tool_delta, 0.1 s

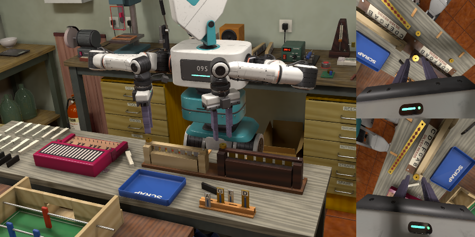R -174 742 1578, 1 100 0, -7 0 -100, 41. L 107 731 1445, 0 100 0, 94 0 35, 41. Base. Camera 906, -3 41 91, 100 8 0

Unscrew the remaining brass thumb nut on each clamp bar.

R495504500500499503500 L500501500500500500500 B500500500
